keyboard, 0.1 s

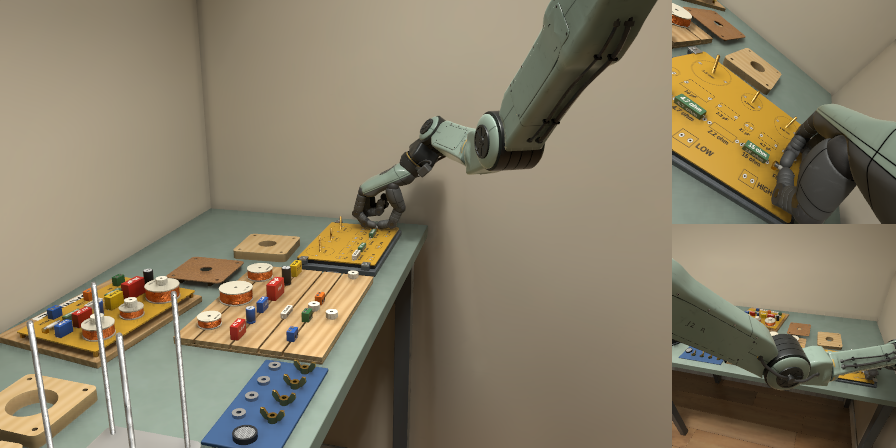R 89 482 1468, -5 100 2, -96 -6 29, 0, tips 21 45 127, 25 64 130, 8 53 79, -13 51 70. Camera 503, 0 30 95, 100 1 0

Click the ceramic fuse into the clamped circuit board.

> r3 ring 0 -1 1
